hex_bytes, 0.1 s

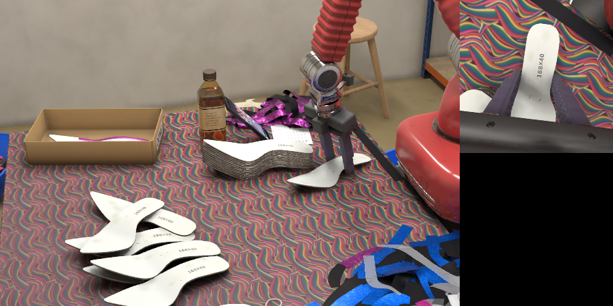R 236 945 1622, 21 96 16, 62 0 -78, 52. Camera 966, -2 49 87, 100 3 0

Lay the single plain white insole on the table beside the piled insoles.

7FC7FD8088088027E3758
